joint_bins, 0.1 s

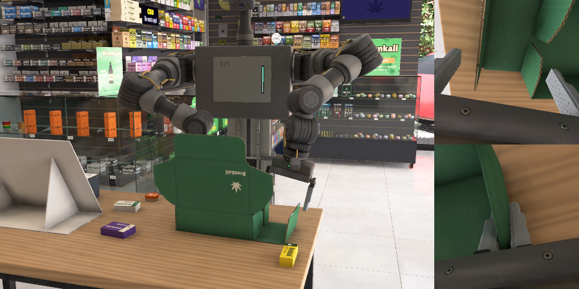R joints 83 9 -114 97 -71 -37 10, 544 -106 29, 45 -9 -89, -19 -98 0, 10. L joints 100 23 -127 88 -48 16 -34, 563 188 95, -3 -19 -98, -19 -96 20, 110. Torso joints 783. Base. Camera 1849 252 494, -96 -19 -18, -20 98 -1

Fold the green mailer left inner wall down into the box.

128 128 128 128 128 128 128 20 119 127 135 123 123 122 124 255 128 128 128 128
